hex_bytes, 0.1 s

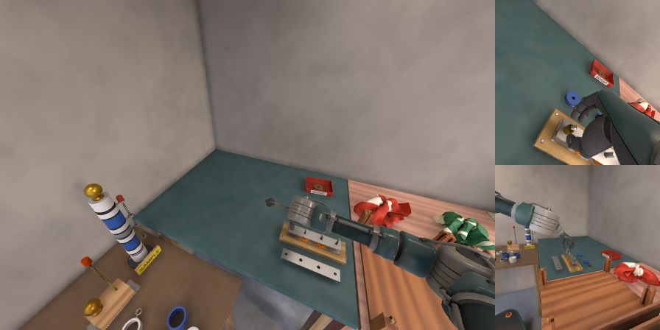R 188 587 426, 0 100 0, 41 0 91, 28, tips 15 25 124, 24 68 126, 6 69 125, -10 40 61, -22 40 55. Base. Camera 1453, 0 57 82, 100 0 0

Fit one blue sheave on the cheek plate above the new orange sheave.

80687C7A5800800800B5180080080080581180080780F7FF800800800800800800800800800
